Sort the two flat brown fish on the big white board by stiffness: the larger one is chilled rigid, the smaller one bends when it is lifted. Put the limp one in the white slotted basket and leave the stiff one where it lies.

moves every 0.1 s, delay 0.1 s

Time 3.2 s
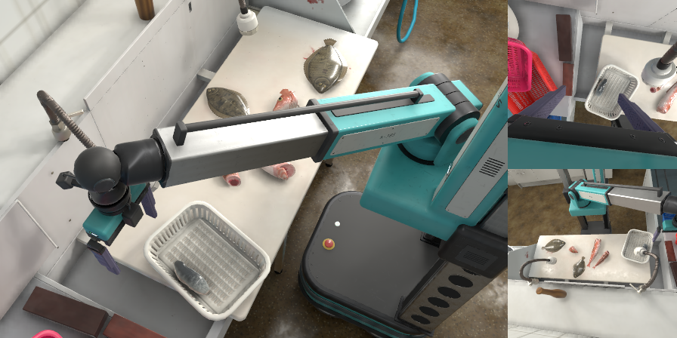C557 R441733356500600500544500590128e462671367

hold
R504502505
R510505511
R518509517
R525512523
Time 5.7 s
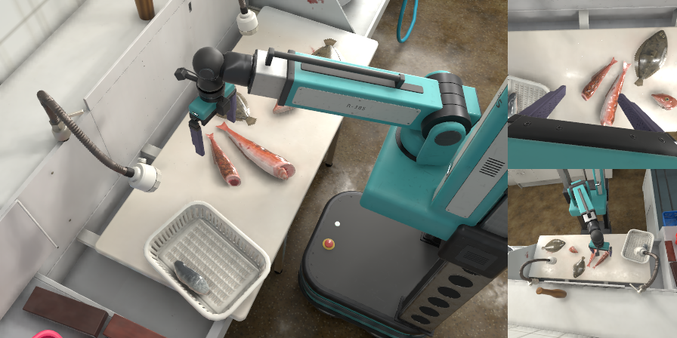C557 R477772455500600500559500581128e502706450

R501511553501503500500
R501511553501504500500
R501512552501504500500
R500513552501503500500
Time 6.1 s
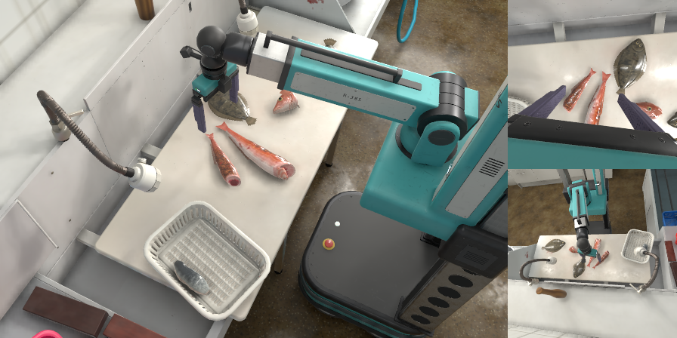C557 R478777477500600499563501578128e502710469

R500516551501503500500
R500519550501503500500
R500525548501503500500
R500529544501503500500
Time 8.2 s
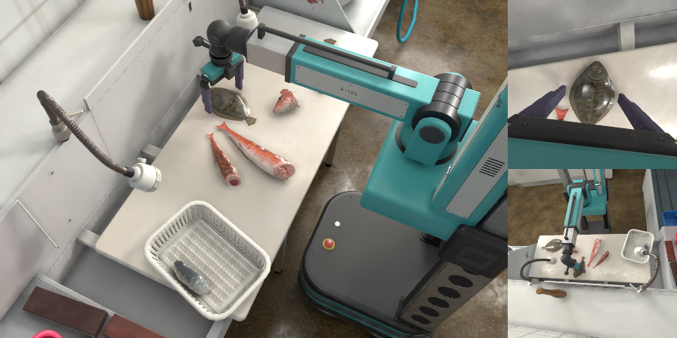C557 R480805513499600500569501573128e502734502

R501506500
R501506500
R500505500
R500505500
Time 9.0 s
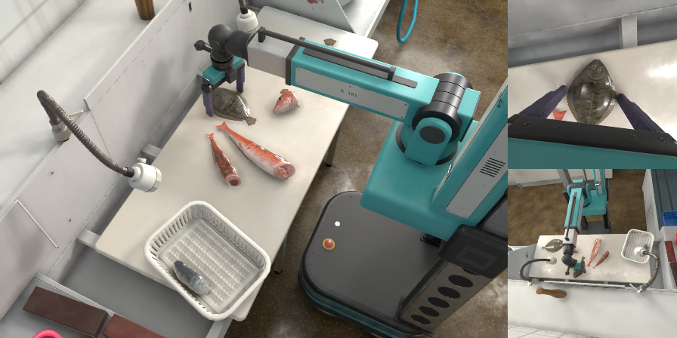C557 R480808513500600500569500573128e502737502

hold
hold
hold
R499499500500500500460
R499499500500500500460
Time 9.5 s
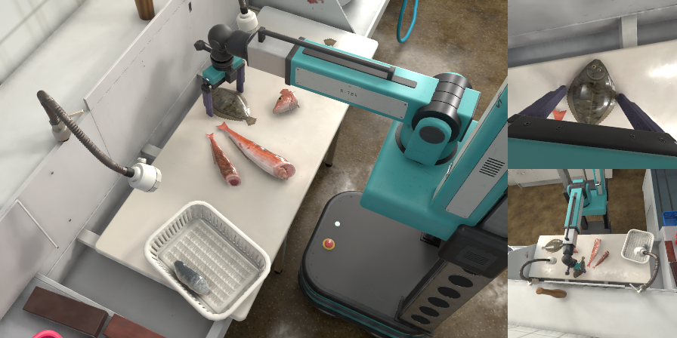C557 R480808513500600500569500573128e503736502

R500499500500500500460
hold
R500499500500500500460
R500500500500500500473
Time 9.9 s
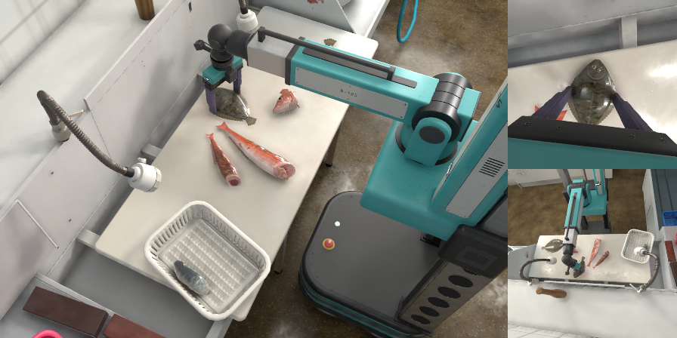C557 R480808513500600500569500573089e502736502

R500500500
hold
hold
hold
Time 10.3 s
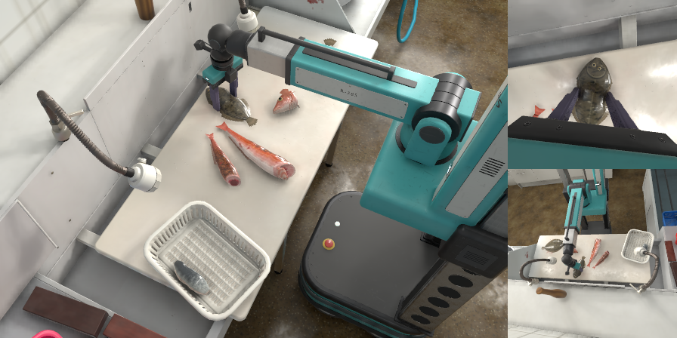C557 R480807513500600500569500573065e502736502

R500494499
R500487498
R500479493
R501474486
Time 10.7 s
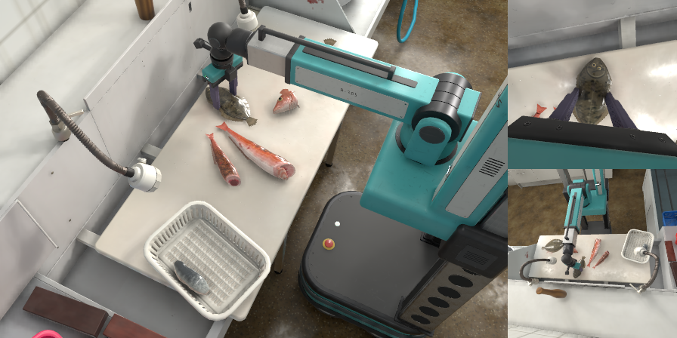C557 R480805513500600500569500573064e503734501

R501469477
R502467468
R502469461500500500497
R502472456500500500496
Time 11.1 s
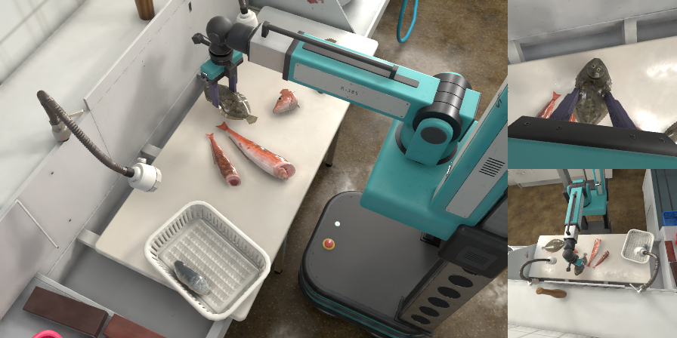C557 R481792504500600500569500573064e504724493

R502476453499500500508
R502480451499500500497
R501485450
R502489448
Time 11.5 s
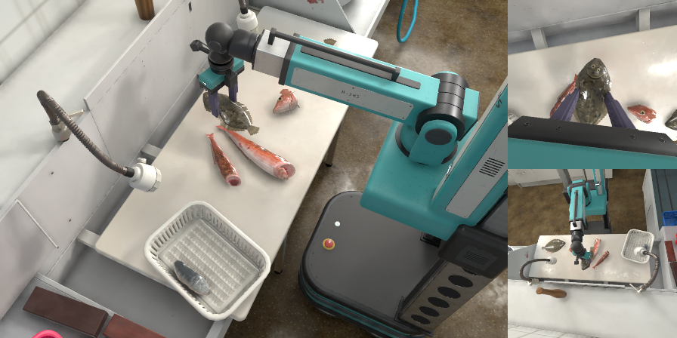C557 R482782484499600501569500572061e506715476

R502493447
R502495447
R501497447
R501499447499500500497
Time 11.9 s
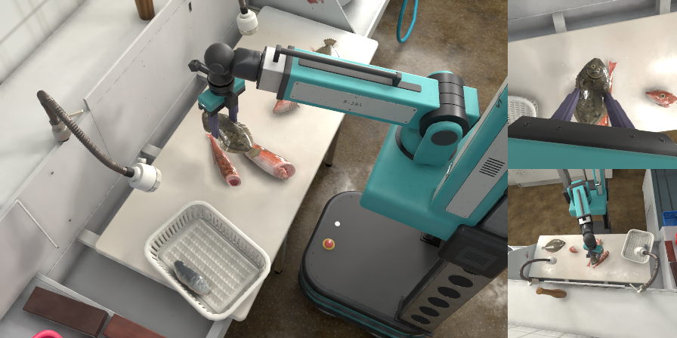C557 R482779461499600501569500572060e507712457

R502499447499500500496
R502499447
R501499447
R500499447
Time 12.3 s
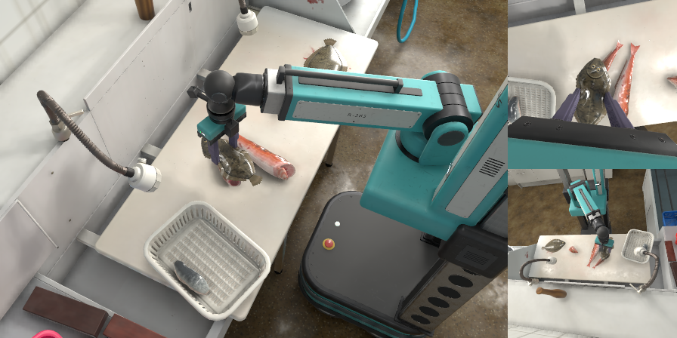C557 R483778439499600501569500572057e508712439

R498500447
R496501447
R493503448
R491505449
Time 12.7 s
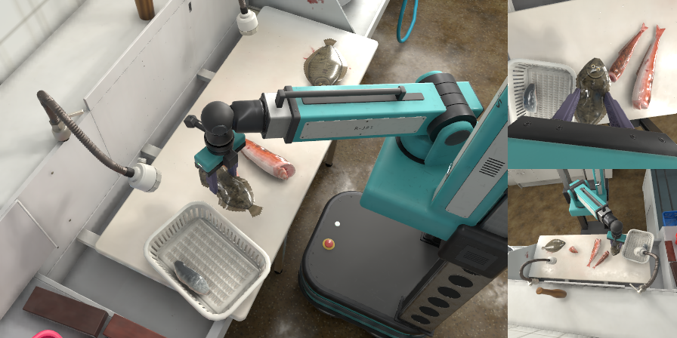C557 R483778416499600501569500572057e507712420

R488507449
R486508450
R486509456
R487509463
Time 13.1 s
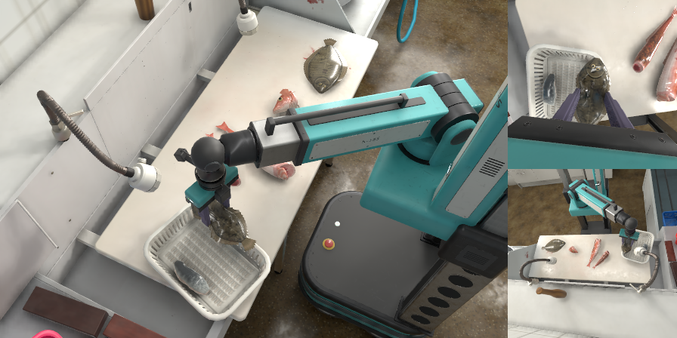C557 R478781394500600501569500572057e502714402

R489508471
R491506479
R495503488
hold
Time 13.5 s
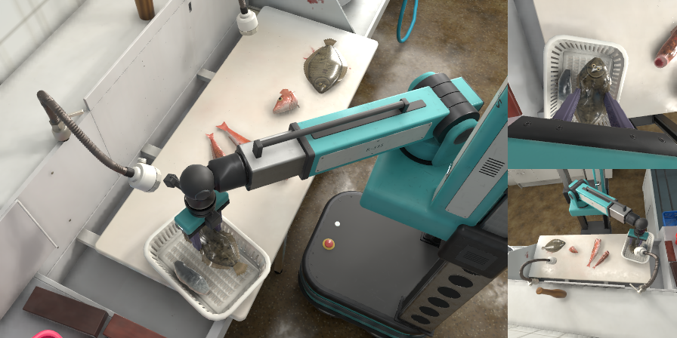C557 R473785381500600500569500572057e496717390

hold
hold
hold
R500513501
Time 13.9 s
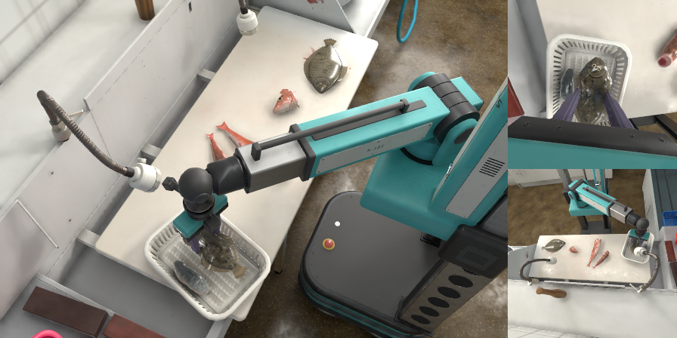C557 R473785380499600500569500572057e496718390

R500527501500500499500
R499534500
R499534500500500500538
R500525500
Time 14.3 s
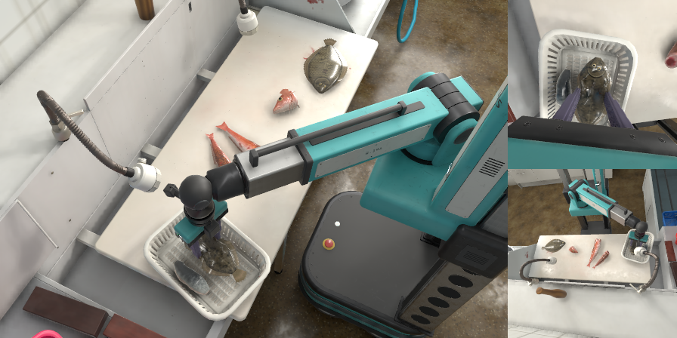C557 R473795380500600500569500572057e495726390

R500514500
R500505500
hold
hold
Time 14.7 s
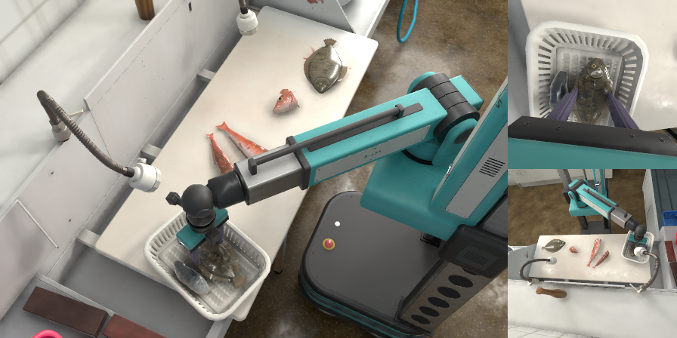C557 R472802380500600500569500572080e495732390

hold
hold
hold
R500489500
R500476500500500500533
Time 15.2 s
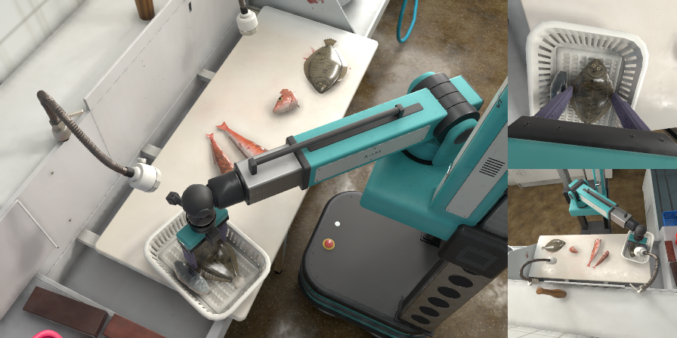C557 R473802380500600500569500572095e496732390

R500463500
R500456500
R500453500
R500453500
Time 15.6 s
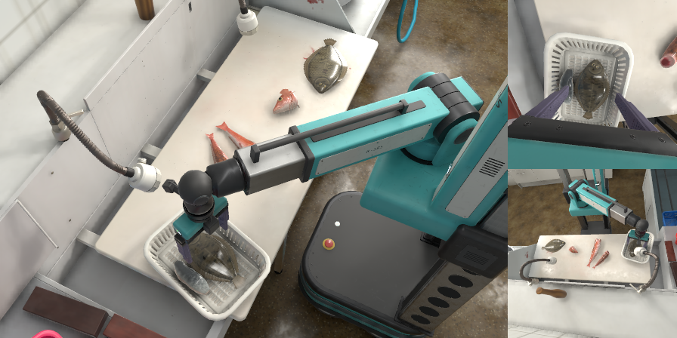C557 R472786380500600500569500572125e496720390

R500460500
R500471501
R500485501
R499494500
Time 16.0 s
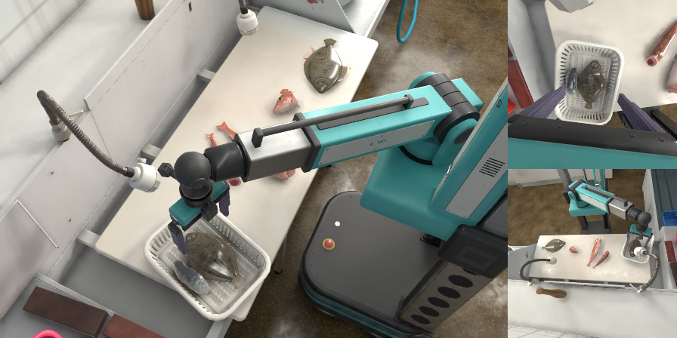C557 R473770380500600500569500572128e495706390

hold
hold
hold
hold
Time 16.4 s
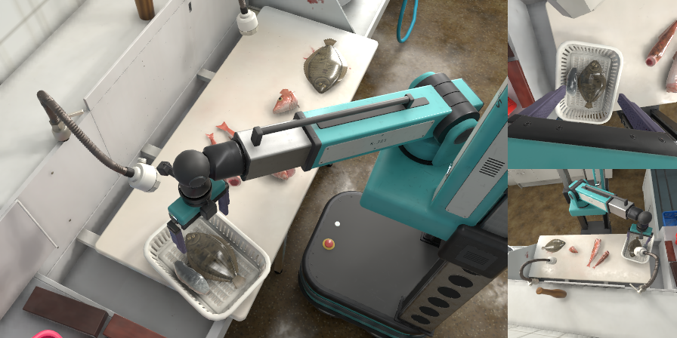C557 R472770380500600500569500572128e495704390

hold
hold
hold
hold
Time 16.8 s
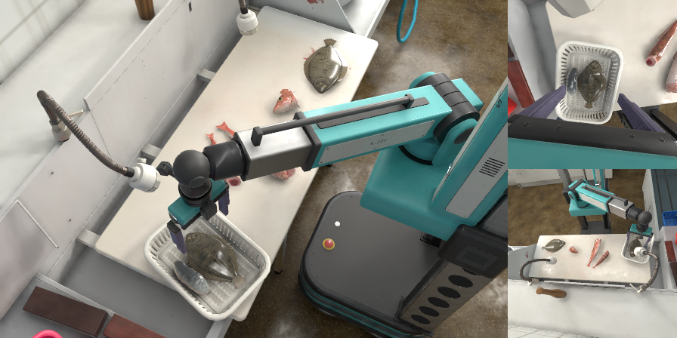C557 R472770380500600500569500572128e495704390

hold
hold
hold
hold
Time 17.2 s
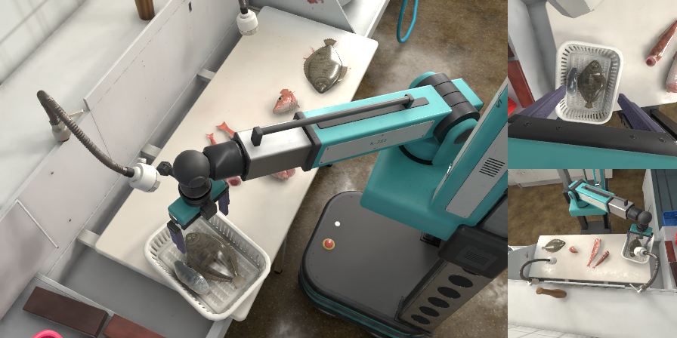C557 R472770380500600500569500572128e495704390

done
